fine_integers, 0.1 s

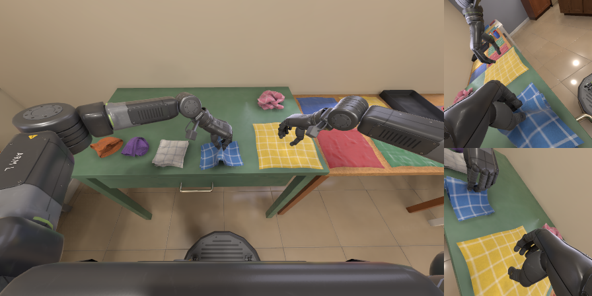R 468 -258 953, 0 0 -100, 82 57 0, 33, tips 15 23 124, 21 71 126, 4 72 125, -13 72 122, -28 74 109. L 453 -1 923, 0 0 -100, 0 100 0, 0, tips 15 -36 125, 22 -51 126, 4 -51 126, -12 -47 122, -28 -50 109. Base. Head 0 52. Camera 75 -2 1416, 60 0 -80, 0 -100 0
46831,-25829,95256,14554,27833,-23,3348,1517,2276,12402,2114,7094,12552,393,7153,12483,-1267,7185,12170,-2785,7385,10894,45265,-52,92279,-43,31388,-35,0,1502,-3632,12499,2150,-5146,12597,381,-5050,12622,-1226,-4723,12184,-2807,-4951,10874,0,0,0,-8,9066

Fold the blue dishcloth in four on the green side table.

46833,-25844,95230,14575,27828,-13,3378,1530,2301,12404,2111,7075,12549,396,7160,12479,-1265,7191,12166,-2779,7404,10894,45289,16,93881,80,31387,94,0,1855,-6977,10935,1899,-3209,11688,479,-4029,12091,-1221,-4754,12171,-2791,-4938,10869,5,2,1,-9,9065
